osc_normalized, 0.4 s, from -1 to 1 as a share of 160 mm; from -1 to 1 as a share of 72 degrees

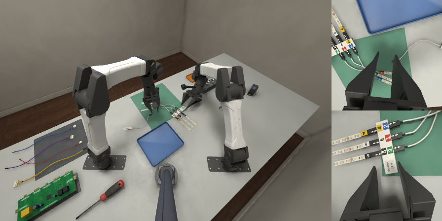R 394 -110 35, -41 38 -83, 74 67 -5, 41. L 296 65 104, -15 -14 -98, -15 98 -11, 29. Camera -87 1 634, 59 1 -81, 2 -100 0

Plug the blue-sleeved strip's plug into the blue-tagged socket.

[-0.326, -0.183, 0.276, 0.003, -0.007, -0.004, -0.09, 0.000, 0.000, 0.000, 0.000, 0.000, 0.000, 0.23]
